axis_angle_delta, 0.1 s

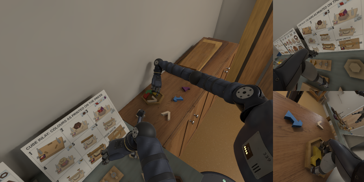R 468 -604 856, 23 2 -97, -10 99 0, 48, tips 15 3 125, 15 90 126, 6 44 73, -10 41 63, -22 40 57. L 610 7 1055, 0 0 -100, -100 0 0, 96, tips 15 12 123, 21 -106 124, 4 -106 125, -13 -107 122, -28 -104 102. Camera 472 272 1651, 13 -74 -66, -99 -10 -8

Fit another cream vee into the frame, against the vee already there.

right position: 0.0 0.0 0.2; gripper: 4.8; thumb: 0.0 -0.1 0.0; index: 0.0 0.0 0.0; middle: 0.0 0.0 0.1; ring: 0.0 0.0 0.2; little: 0.0 0.0 0.1
left position: 0.0 0.0 0.0
